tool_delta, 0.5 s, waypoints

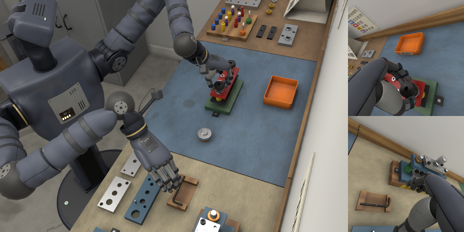R -107 763 487, 0 100 0, 68 0 -73, 96, tips 15 -12 123, 21 106 124, 4 106 125, -13 107 122, -28 104 102. L 78 796 841, 0 100 0, -95 0 -33, 30, tips 15 -25 124, 24 -70 125, 6 -70 125, -10 -43 56, -22 -41 51. Camera 915, -7 74 66, 100 10 0

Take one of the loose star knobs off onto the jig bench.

R500500500 L502500490500500502485t501489497i499507498m500505498r500500500l501501501
